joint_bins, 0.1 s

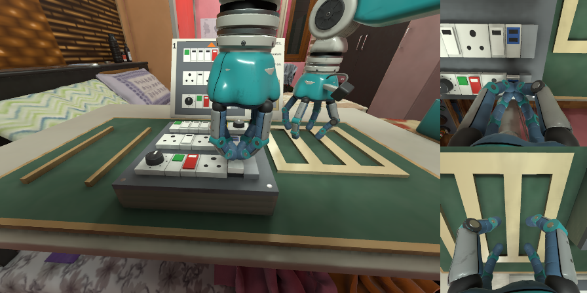R joints 88 27 -82 65 93 -80 -1, 555 -89 53, 1 1 -100, 56 83 1, 57, tips 0 -35 123, 35 0 123, 0 35 123, -35 0 123. L joints 107 33 -98 112 -81 65 62, 364 45 87, 3 2 -100, 83 -56 1, 3, tips 0 7 120, 6 0 120, 0 -8 121, -6 0 120. Torso joints 392. Camera 166 21 209, 84 21 -50, 24 -97 0

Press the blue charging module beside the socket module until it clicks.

128 128 128 127 128 128 127 116 128 128 128 128 128 128 128 128 128 128 128 128 128 128 128 127 128 128 127 21 128 131 130 132 128 130 128 124 130 125 128 130 128
